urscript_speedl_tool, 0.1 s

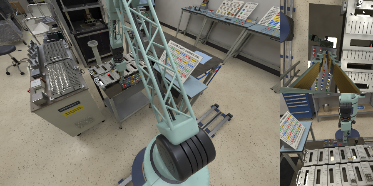R -178 745 777, 0 100 0, -56 0 83, 6. Camera 795, 0 77 64, 100 0 0

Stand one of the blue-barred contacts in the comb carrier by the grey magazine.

speedl(in_tool([0.000, 0.000, -0.049, 0.00, 0.00, 0.00]), a=5)
rq_move(255)
